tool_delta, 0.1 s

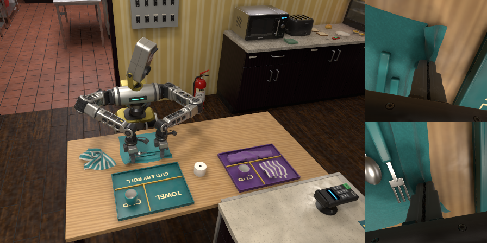R -239 1158 1209, 2 100 -8, 29 -8 -95, 2. L -74 1158 1258, 2 100 -7, 29 -8 -95, 2. Base. Camera 1178, 2 58 81, 100 -4 0

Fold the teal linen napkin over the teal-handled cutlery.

R501495490487500500501 L499494489487500500501 B500500500
